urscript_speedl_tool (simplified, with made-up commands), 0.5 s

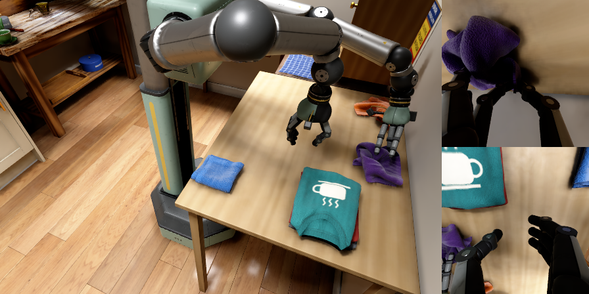R 265 563 617, -1 100 1, -93 -1 37, 45, tips 0 -32 145, 23 31 147, 0 31 147, -23 31 147. L 608 664 687, 3 90 -43, 71 28 64, 0, tips 0 10 146, 23 -79 145, 0 -8 148, -23 -86 142. Base. Camera 1508, 0 70 72, 100 -1 0

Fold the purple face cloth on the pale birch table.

right: speedl(in_tool([0.000, 0.000, 0.000, 0.00, 0.00, 0.00]), a=5)
right: rq_move(163)
right: set_thumb([0.000, 0.000, 0.000])
right: set_index([0.000, 0.000, 0.000])
right: set_middle([0.000, 0.000, 0.000])
right: set_ring([0.000, 0.000, 0.000])
left: speedl(in_tool([-0.016, -0.038, -0.119, 0.06, -0.03, 0.16]), a=5)
left: rq_move(255)
left: set_thumb([0.000, 0.000, 0.000])
left: set_index([0.000, 0.000, 0.000])
left: set_middle([0.000, 0.000, 0.000])
left: set_ring([0.000, 0.000, 0.000])
set_base([0.000, 0.000, 0.000])
